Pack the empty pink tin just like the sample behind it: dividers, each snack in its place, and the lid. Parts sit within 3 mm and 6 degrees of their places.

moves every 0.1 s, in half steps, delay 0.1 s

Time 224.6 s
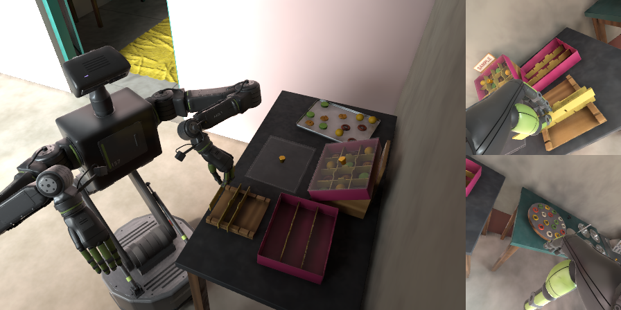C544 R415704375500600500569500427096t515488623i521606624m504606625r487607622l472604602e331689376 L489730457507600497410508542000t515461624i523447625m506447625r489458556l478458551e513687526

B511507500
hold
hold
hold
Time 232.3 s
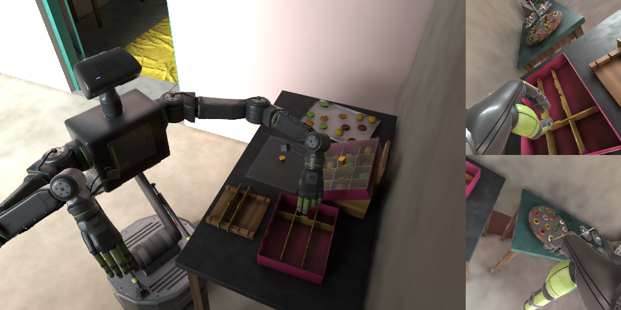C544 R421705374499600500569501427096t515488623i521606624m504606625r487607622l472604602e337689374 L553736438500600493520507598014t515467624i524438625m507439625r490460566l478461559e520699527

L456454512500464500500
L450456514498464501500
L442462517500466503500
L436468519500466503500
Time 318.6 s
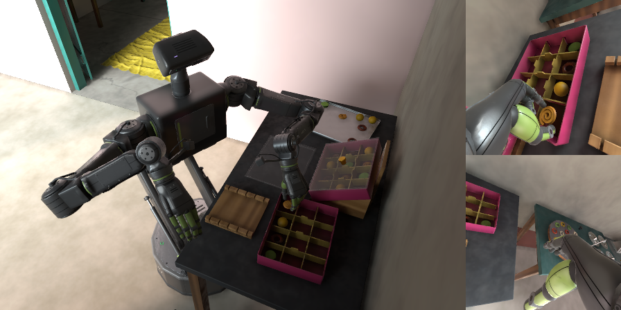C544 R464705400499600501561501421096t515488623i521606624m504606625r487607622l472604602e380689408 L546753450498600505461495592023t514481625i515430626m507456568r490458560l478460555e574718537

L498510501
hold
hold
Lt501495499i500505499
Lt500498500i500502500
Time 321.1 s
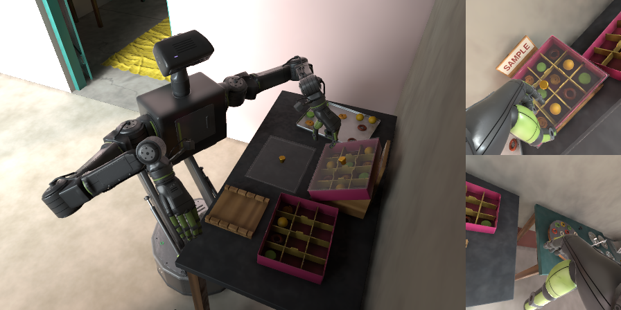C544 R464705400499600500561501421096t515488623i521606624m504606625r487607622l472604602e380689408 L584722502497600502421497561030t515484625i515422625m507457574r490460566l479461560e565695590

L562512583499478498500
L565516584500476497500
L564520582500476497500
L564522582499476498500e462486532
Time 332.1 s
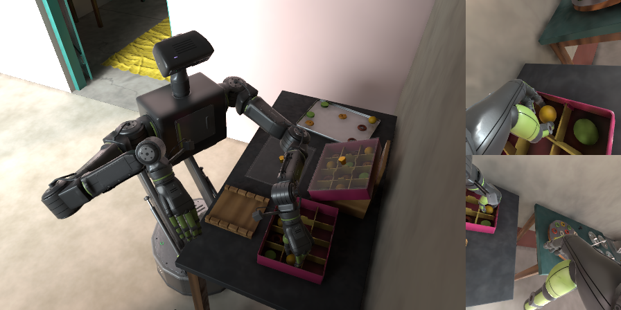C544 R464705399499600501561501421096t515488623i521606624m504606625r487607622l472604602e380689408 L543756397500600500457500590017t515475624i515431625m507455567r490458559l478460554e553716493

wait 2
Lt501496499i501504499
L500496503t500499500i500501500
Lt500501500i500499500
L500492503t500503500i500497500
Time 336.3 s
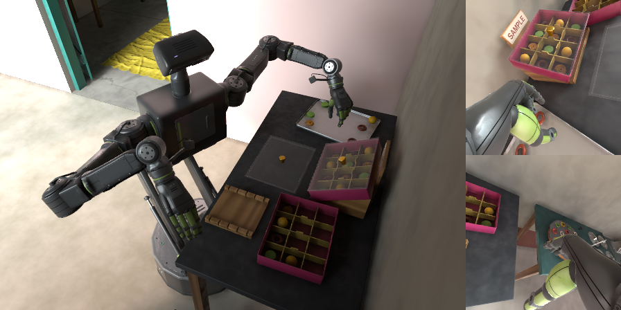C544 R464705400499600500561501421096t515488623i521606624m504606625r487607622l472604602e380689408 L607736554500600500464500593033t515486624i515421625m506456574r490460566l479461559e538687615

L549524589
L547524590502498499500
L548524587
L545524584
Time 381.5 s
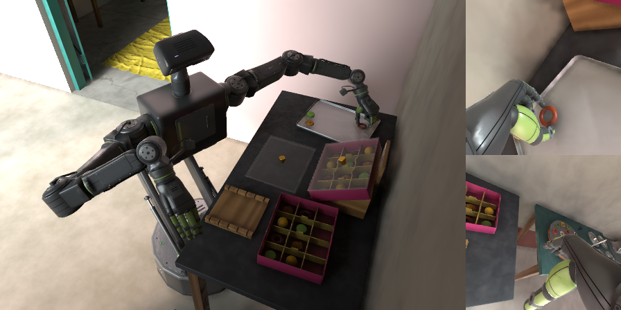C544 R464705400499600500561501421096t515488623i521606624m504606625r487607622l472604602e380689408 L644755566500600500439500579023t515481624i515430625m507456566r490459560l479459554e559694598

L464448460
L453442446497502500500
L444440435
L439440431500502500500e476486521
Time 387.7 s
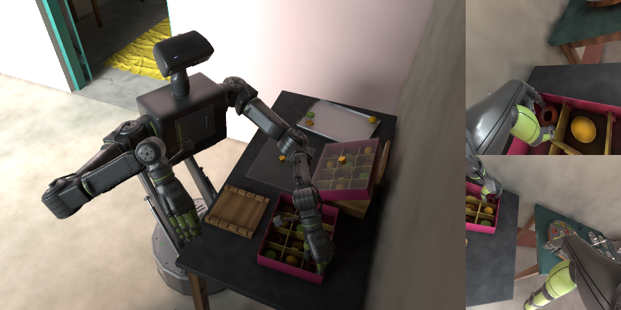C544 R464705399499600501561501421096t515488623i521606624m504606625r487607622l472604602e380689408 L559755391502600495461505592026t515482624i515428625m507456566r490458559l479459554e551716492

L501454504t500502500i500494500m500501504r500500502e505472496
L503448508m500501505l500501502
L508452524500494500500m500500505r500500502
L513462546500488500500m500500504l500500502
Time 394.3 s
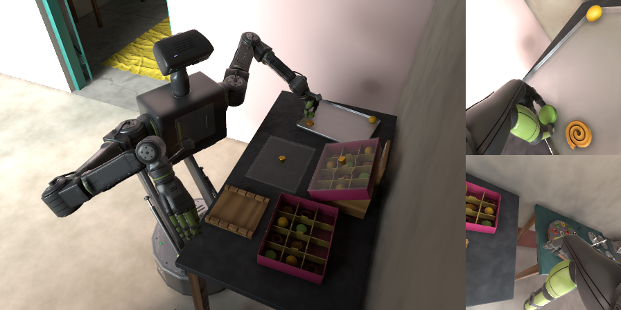C544 R464704400499600500561501421096t515488623i521606624m504606625r487607622l472604602e380689408 L589758592500600500426500433019t515477624i515430625m507456570r490460563l479461557e516685624

hold
L502498499i500507499m500499498r500499498l500499498
L502484499e496504501
L501470494
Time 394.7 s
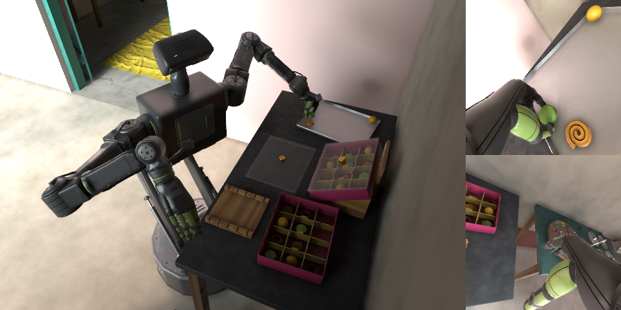C544 R464705400499600500561501421096t515488623i521606624m504606625r487607622l472604602e380689408 L589758592500600500426500433019t515477624i515430626m507456567r490459560l479460554e516686624

L498464478500506500500
L497464457500514500500m500500499r500499499
L496462430500520500500
L494460411500524500500
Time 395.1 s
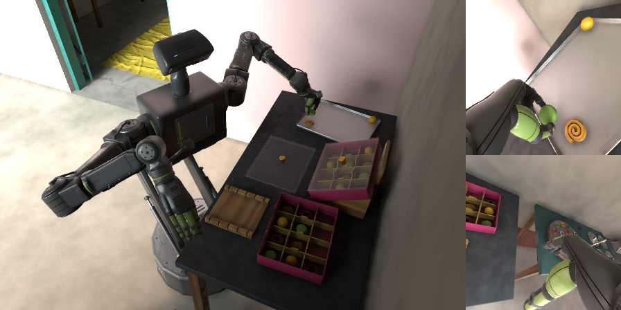C544 R464704400499600500561501421096t515488623i521606624m504606625r487607622l472604602e380689408 L589750586500600500422500438019t515477624i515430626m507455566r490459559l479459554e518685623

L494458401502528499500
L494458398503530500500e558510483
L494460398501530502500e567514473
L494460398500530500500e571516467
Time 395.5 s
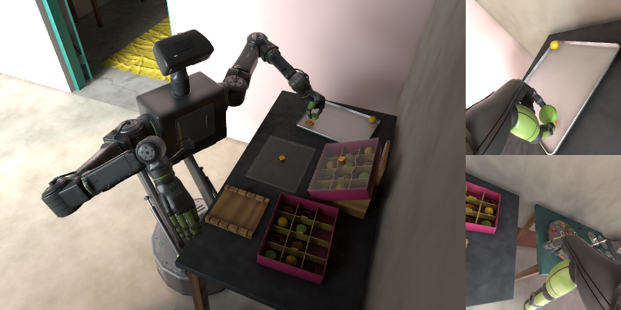C544 R464705400499600500561501421096t515488623i521606624m504606625r487607622l472604602e380689408 L588741564500600501410501456019t515477624i515430626m507455566r490458559l479459554e531686619

L493460394500532500500
L493462397500532500500
L493464397500530500500
L493464397502530499500
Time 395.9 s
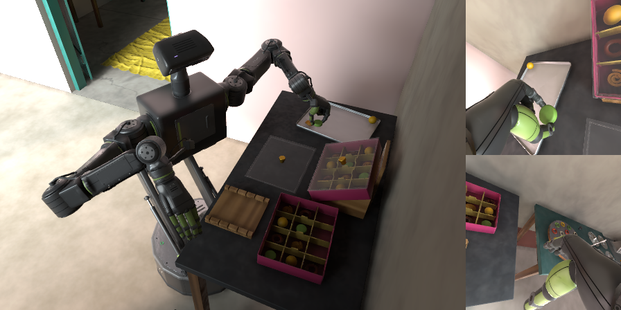C544 R464705400499600500561501421096t515488623i521606624m504606625r487607622l472604602e380689408 L587734544500600501403501476019t515477624i515430626m507455566r490458559l479459554e544689612

L493464397502530499500
L491464395502530499500
L489464395503532500500
L486466394503532498500
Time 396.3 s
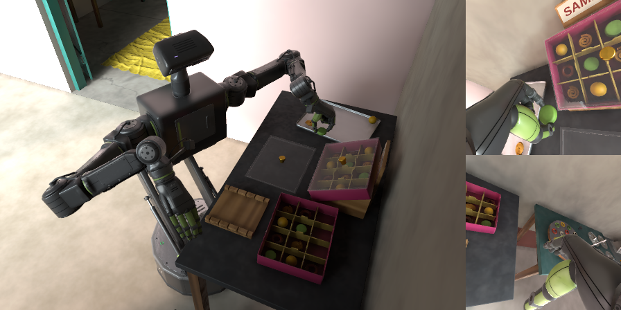C544 R464705400499600500561501421096t515488623i521606624m504606625r487607622l472604602e380689408 L586727521501600503400501499019t515477624i515430626m507455566r490458559l479459554e562694594

L482472395505530496500
L477476396506530495500e543508386
L474480396506530495500e531498394
L473486394505532493500e522486402
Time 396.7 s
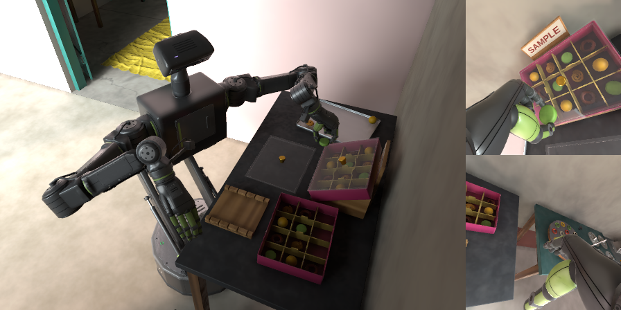C544 R464705400499600500561501421096t515488623i521606624m504606625r487607622l472604602e380689408 L582720495504600507403502526019t515477624i515430626m507455566r490458559l479459554e576698564

L474498396503532495500e514490411
L474506396502530496500e508500415
L476514397500530497500e501504420
L478518398499532498500
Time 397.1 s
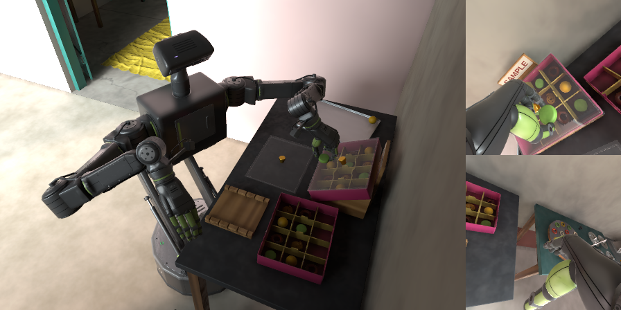C544 R464705400499600500561501421096t515488623i521606624m504606625r487607622l472604602e380689408 L577720471509599509412504548019t515477624i515430626m507455566r490458559l479459554e577697544

L480522399499532498500
L478526400499530498500
L477530399499530498500
L478532400499530498500
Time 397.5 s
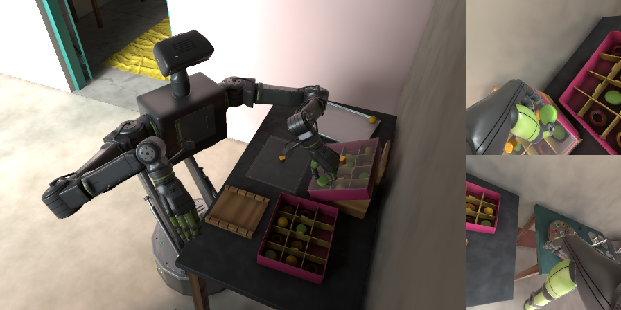C544 R464705400499600500561501421096t515488623i521606624m504606625r487607622l472604602e380689408 L572726448512599507426504567019t515477624i515430626m507455566r490458559l479459554e575699528

L479532402499532498500
L480534404497532500500
L482536405497530500500
L481536408496528498500
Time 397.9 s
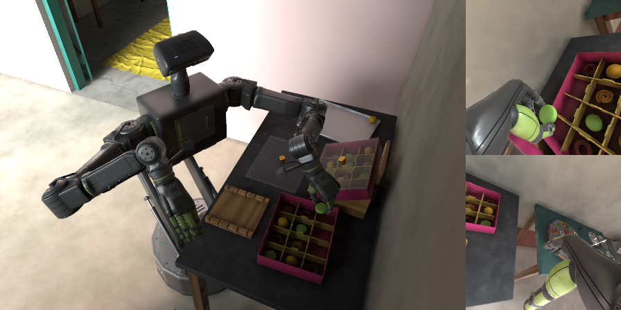C544 R464705400499600500561501421096t515488623i521606624m504606625r487607622l472604602e380689408 L568734425513599504444504583019t515477624i515430626m507455566r490458559l479459554e569703513

L483534420496524498500
L488534436497520500500
L494528464498512501500
L499524486498506501500
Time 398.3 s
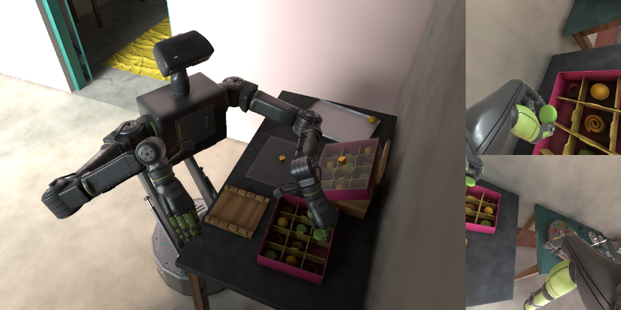C544 R464705399499600501561501421096t515488623i521606624m504606625r487607622l472604602e380689408 L565741409515599502459505591019t515477624i515430626m507455566r490458559l479459554e564706504

L502514499
hold
hold
hold
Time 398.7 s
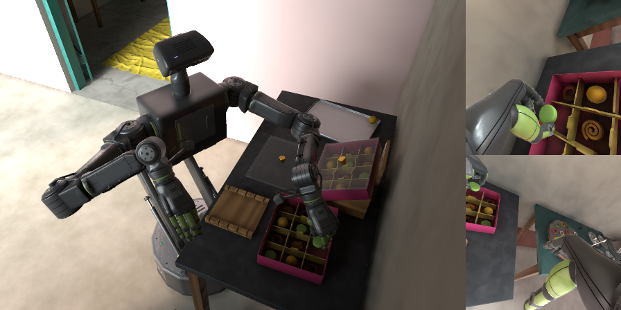C544 R464705400499600500561501421096t515488623i521606624m504606625r487607622l472604602e380689408 L565744407514599501461505592019t515477624i515430626m507455566r490458559l479459554e563707503

L502512503
L502528503
L501540504
L500542503
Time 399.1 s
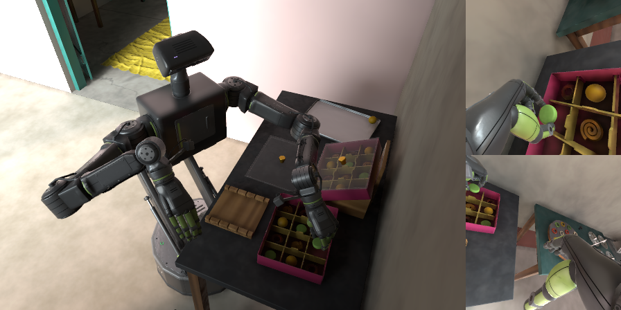C544 R464705400499600501561501421096t515488623i521606624m504606625r487607622l472604602e380689408 L565749407514599501461505592019t515477624i515430626m507455566r490458559l479459554e563711504

L500534503
L500526503
L500512503
hold
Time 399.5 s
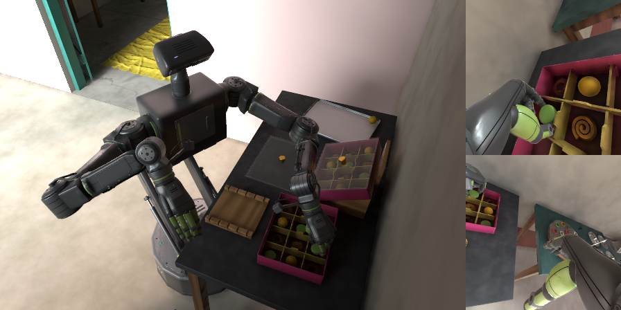C544 R464705399499600501561501421096t515488623i521606624m504606625r487607622l472604602e380689408 L565756407514599501461505592019t515477624i515430626m507455566r490458559l479459554e563714504

hold
Lt500495499i501505499
L501496502t500498500i500502500
Lt500501500i500499500
L500492503t500503500i500497500
L500478503t500503500i500497500
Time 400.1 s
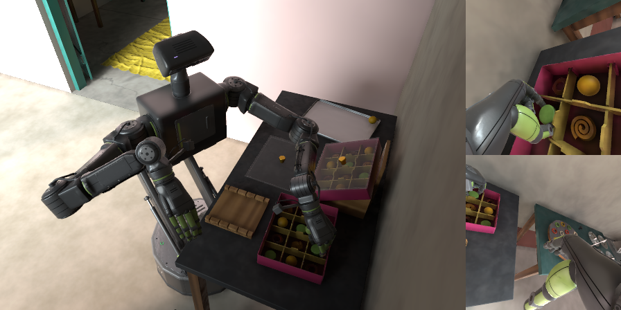C544 R464705399499600501561501421096t515488623i521606624m504606625r487607622l472604602e380689408 L565756407514599501461505592021t515478625i515429626m507455566r490458559l479459554e563714504

L501460504t501500500i500499500
L501444507t500507500i500492500m500501504r500501503l500501502e506468498
L501432512i500493500m500500505r500501505l500501504e508462501
L504432538500502500500m500500506e521466524
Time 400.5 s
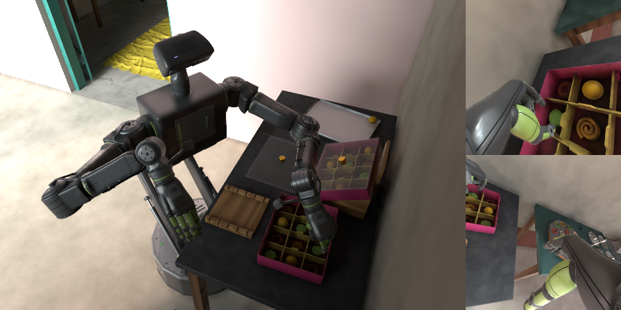C544 R464705399499600501561501421096t515488623i521606624m504606625r487607622l472604602e380689408 L565749407514599501461505592025t516480625i515425626m507456567r490459560l479460554e563710504

L507440568m500500504r500501503l500501503e535478554
L510452591500504500500m499501503r500500502l500500502
L510464604501504502500
L511472608501504502500m500500501
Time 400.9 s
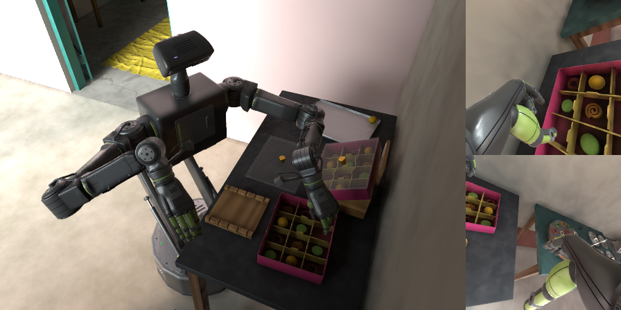C544 R464705400499600501561501421096t515488623i521606624m504606625r487607622l472604602e380689408 L566736420515599500463506593033t515486625i515420626m506456573r491460565l478461558e570704515

L509478609501504502500
L509482609502504503500
L509484609r500500501
L511488611500504503500
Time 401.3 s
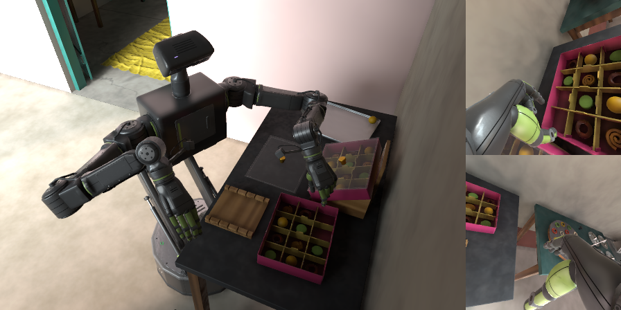C544 R464705400499600501561501421096t515488623i521606624m504606625r487607622l472604602e380689408 L568730446514599500465505594033t515486625i515420626m506456574r490460565l478461559e577703542

L511490611500504503500
L511490611501502504500e489482615
L512490610e478476618
L512492603501502504500
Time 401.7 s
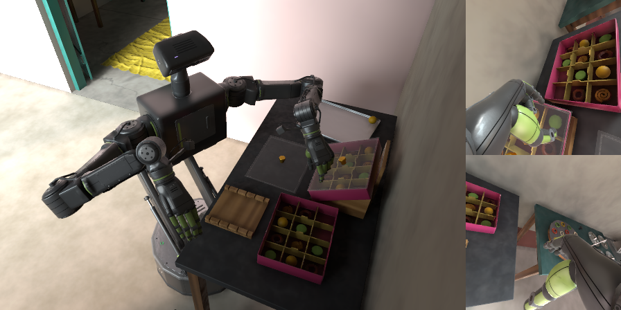C544 R464705400499600501561501421096t515488623i521606624m504606625r487607622l472604602e380689408 L570728471512599499467505594033t515486625i515420626m506456574r491460566l478461559e575700569

L510496591502502506500
L509500574502500509500
L510502558501500512500
L511506560500500510500
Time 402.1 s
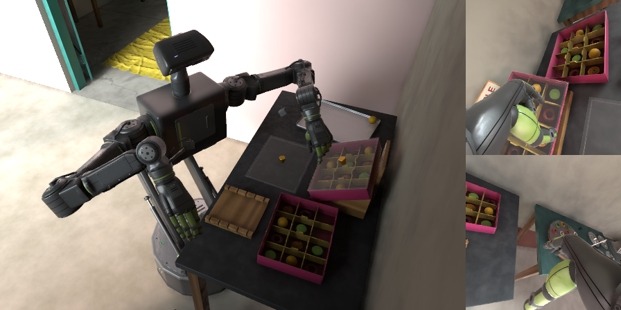C544 R464705400499600500561501421096t515488623i521606624m504606625r487607622l472604602e380689408 L572727489507600500468503595033t515486625i515420626m506456574r491460566l478461559e566696588

L513510571501500507500
L513514589501500504500
L518516600500498503500
L518516605e409478581
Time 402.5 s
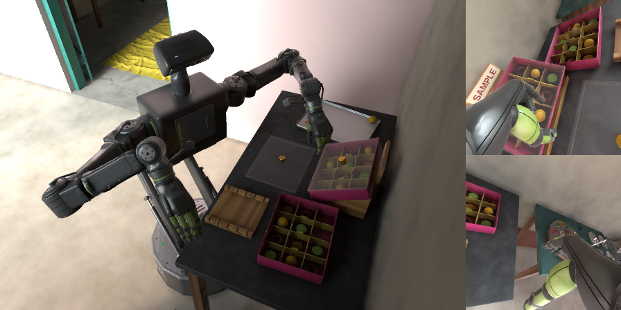C544 R464705400499600501561501421096t515488623i521606624m504606625r487607622l472604602e380689408 L575730507502600500468501595033t515486625i515420626m506456574r491460566l478461559e551690606

L517516606501498502500e409486569
L517518606501498502500e410492557
L518518605501498502500
L520518604500498500500
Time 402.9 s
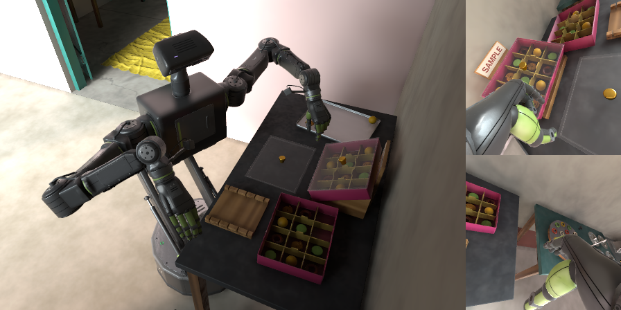C544 R464705400499600500561501421096t515488623i521606624m504606625r487607622l472604602e380689408 L579734530501600500466501594033t515486625i515420626m506456574r491460566l478461559e531688619

L518520605501496502500
L517522603
L517522603502498499500
L519526602502498499500
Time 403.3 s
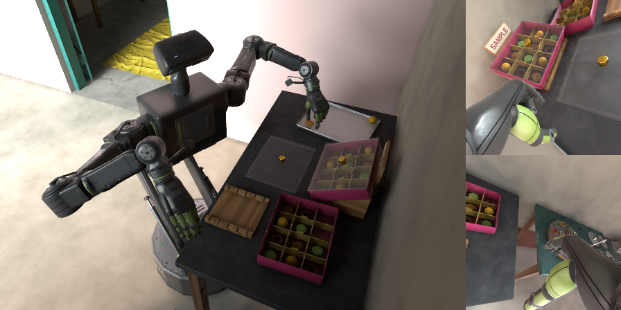C544 R464704400499600500561501421096t515488623i521606624m504606625r487607622l472604602e380689408 L582739554500600499464501593033t515486625i515420626m506456574r491460566l478461559e516690624

L518528598503498500500
L514530580501498502500e475526507
L510532558
L507530532
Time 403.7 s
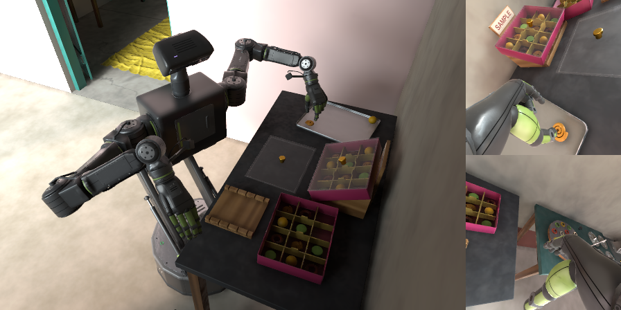C544 R464704400499600500561501421096t515488623i521606624m504606625r487607622l472604602e380689408 L585745572500600499462501593033t515486625i515420626m506456574r491460566l478461559e511694626

L502524509
L500512500
L500502497
hold
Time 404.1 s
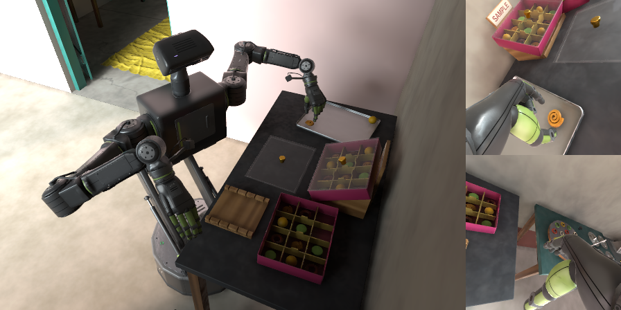C544 R464705400499600500561501421096t515488623i521606624m504606625r487607622l472604602e380689408 L586750577500600499462501593033t515486625i515420626m506456574r491460566l478461559e511697626

hold
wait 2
L499498496
L499500493
hold
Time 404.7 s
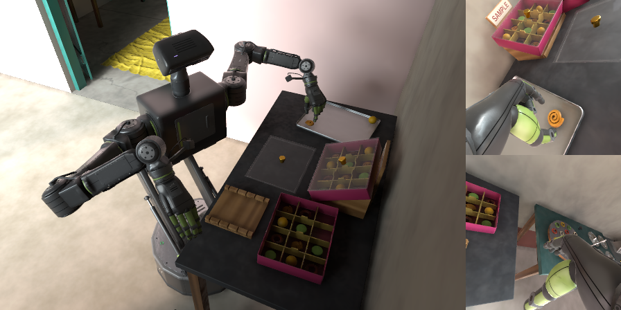C544 R464704400499600500561501421096t515488623i521606624m504606625r487607622l472604602e380689408 L586750576500600499462500593033t515486625i515420626m506456574r491460566l478461559e511697626

hold
hold
L502510499
L503524500
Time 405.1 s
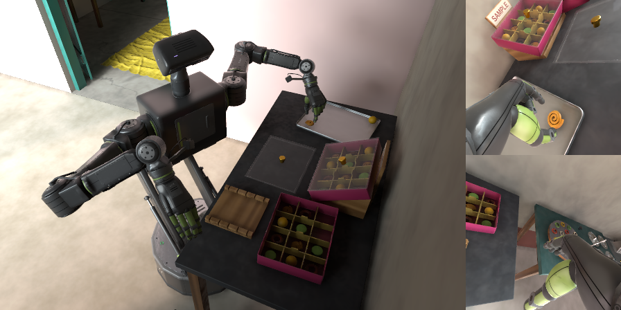C544 R464704400499600500561501421096t515488623i521606624m504606625r487607622l472604602e380689408 L586751576500600499462500593033t515486625i515420626m506456574r491460566l478461559e511697626

L503532500
L502532499502498499500
L500522497
L500512497500500500500
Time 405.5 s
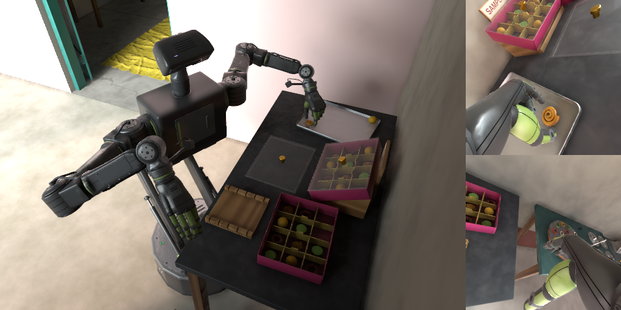C544 R464704400499600500561501421096t515488623i521606624m504606625r487607622l472604602e380689408 L586758576500600500462500592033t515486625i515420626m506456574r491460566l478461559e512699626

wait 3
L499500498
L499502498
hold
Lt500499500
hold
hold
Lt500495500i500506500
hold
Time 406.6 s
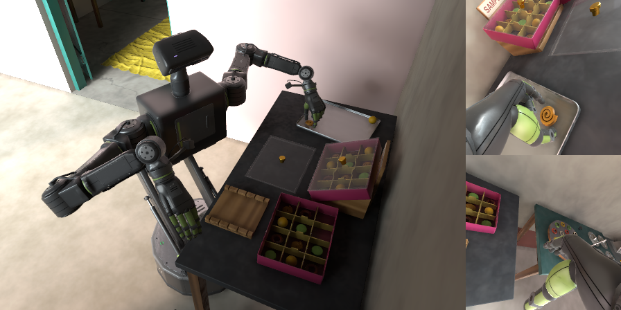C544 R464704400499600500561501421096t515488623i521606624m504606625r487607622l472604602e380689408 L586759576500600500462500592033t515486624i515420626m506456574r491460566l478461559e512699625

Li500506500
Lt500495500i500507500
Li500507500
Lt500495500i500507500
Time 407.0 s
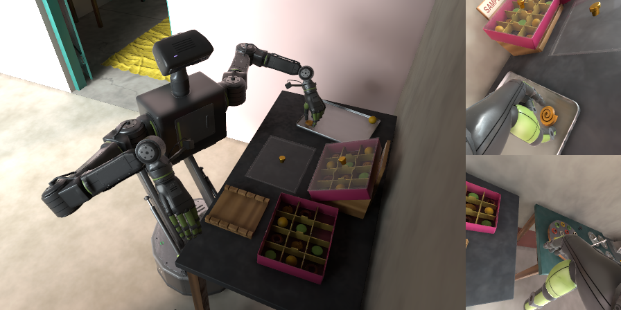C544 R464704400499600500561501421096t515488623i521606624m504606625r487607622l472604602e380689408 L586759576500600500462500592027t515484625i515426626m507456574r491460566l478461559e512699625

Lt500495500i500508500
Li501506498r500500499
Lt501494499i502508498m500500497r500500497l501500498
hold
Li501506499m500500497r500500497l501500497
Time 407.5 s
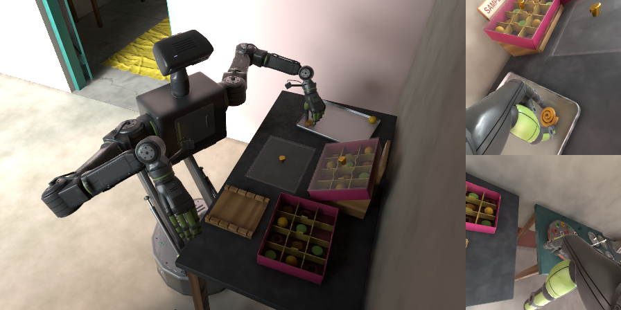C544 R464705400499600500561501421096t515488623i521606624m504606625r487607622l472604602e380689408 L586759576500600500462500592023t515482625i515431626m507456572r491460564l479461558e512699625

Lm500500497r499500497
hold
Lm500500497r500500497l500500498
hold
L500494500
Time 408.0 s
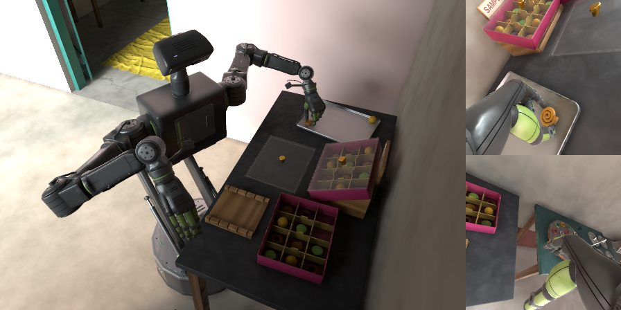C544 R464704400499600500561501421096t515488623i521606624m504606625r487607622l472604602e380689408 L586759576500600500462500592023t515482624i515431626m507456568r490460560l479460555e512699625

L500480500m500500498r500499499l500499499
L499468488
L497464470
L494464447500502500500
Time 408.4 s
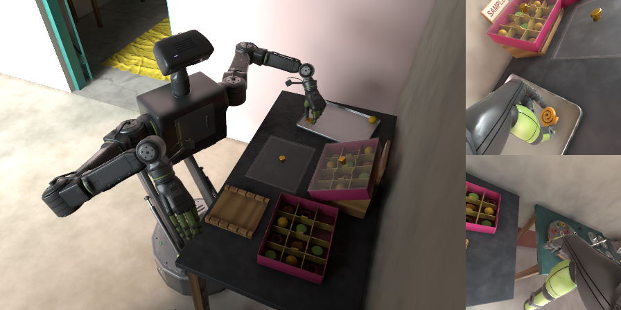C544 R464704400499600500561501421096t515488623i521606624m504606625r487607622l472604602e380689408 L586753574500600500462500592023t515482624i515431626m507456566r490459559l479460553e512697626

L490464422500504500500
L487464409500504500500
L486464401500504500500
L486466397500504500500
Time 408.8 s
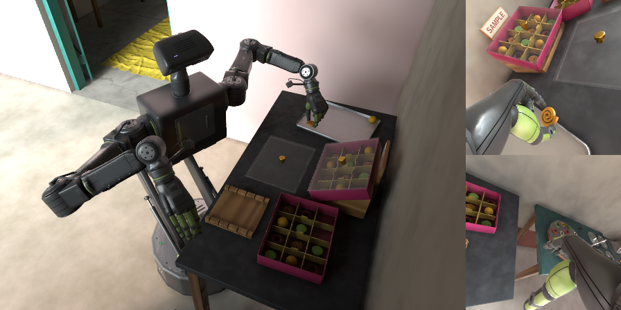C544 R464704400499600500561501421096t515488623i521606624m504606625r487607622l472604602e380689408 L584745555500600500465500594023t515482624i515431626m507456566r490459559l479460553e519692624

L486468397499504498500
L485470400497506500500e563496474
L485468400e571502465
L486468397500504500500e578502460
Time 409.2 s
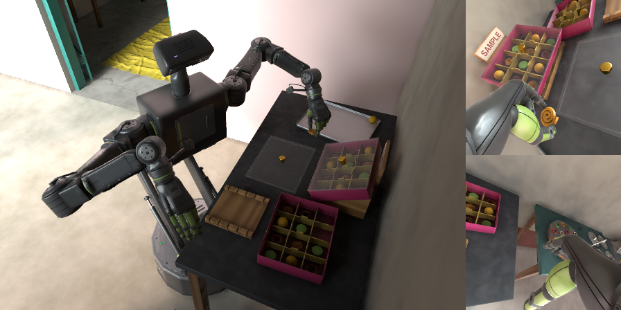C544 R464705400499600500561501421096t515488623i521606624m504606625r487607622l472604602e380689408 L581740535500600500468500595023t515482624i515431626m507456566r490459559l479460553e530690620

L486470397500504500500e581506452
L485472400499504498500
L484472401499504498500
L487472411499504498500
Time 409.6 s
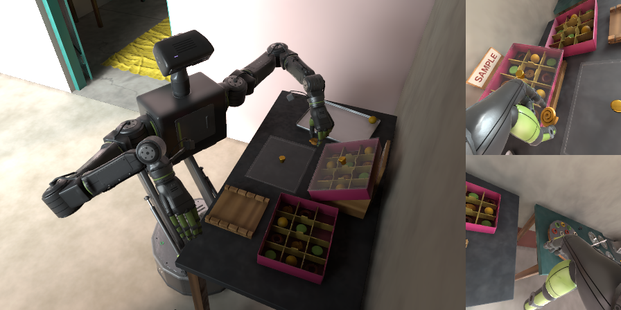C544 R464705400499600500561501421096t515488623i521606624m504606625r487607622l472604602e380689408 L578734513501600500471501596023t515482624i515431626m507456566r490459559l479460553e547691609

L489478427499504498500
L489482440498504497500
L489484447496502495500
L490482442498502494500
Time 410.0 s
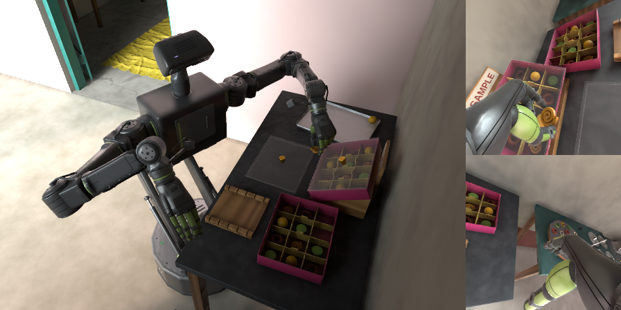C544 R464705400499600500561501421096t515488623i521606624m504606625r487607622l472604602e380689408 L576729495503600498473502596023t515482624i515431626m507456566r490459559l479460553e563695593

L488480423t502494499i500506499r499499500
L487480409
L487482399499500498500
L487486396498500497500e536506393
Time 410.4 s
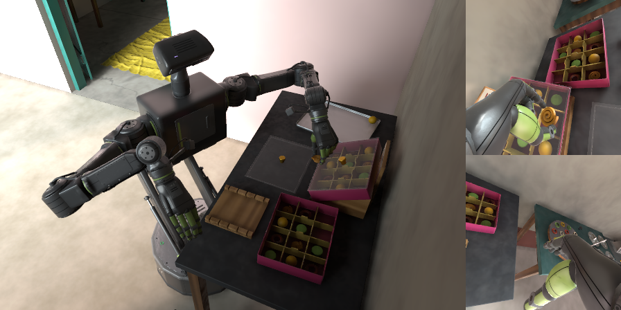C544 R464705400499600500561501421096t515488623i521606624m504606625r487607622l472604602e380689408 L574726479505600498474503597023t516482624i515431626m507456566r490458559l479459553e571698579

L487492396499498496500
L487498399499496496500t499494499
L488504397499494498500
L492512399499494498500
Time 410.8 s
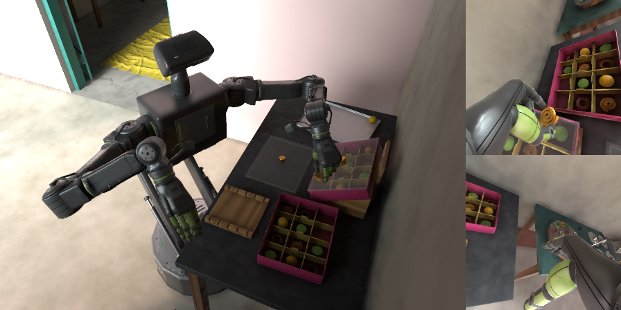C544 R464705400499600500561501421096t515488623i521606624m504606625r487607622l472604602e380689408 L572725452507600498471504596023t516481624i515431626m507456566r490458559l478459554e577699548

L494522401498492497500
L493534404498490497500
L494542408499490498500
L498550423499490498500e479516428
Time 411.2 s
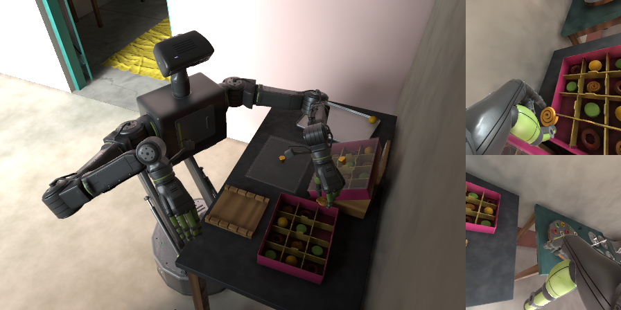C544 R464705400499600500561501421096t515488623i521606624m504606625r487607622l472604602e380689408 L571731433508600498466504594023t515481624i515431626m507456566r490458559l478459554e576701531

L498556443497492500500e483516452
L500552467497494500500e488520471
L501540489
L502522499
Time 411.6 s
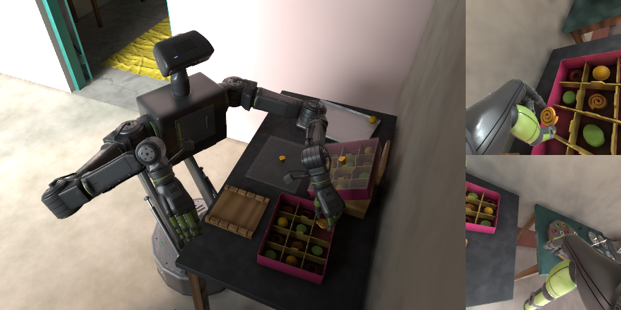C544 R464705400499600501561501421096t515488623i521606624m504606625r487607622l472604602e380689408 L571743421508600498461505592023t515481624i515431626m507456566r490458559l478459554e572706519

L502508503
hold
L500498503
hold
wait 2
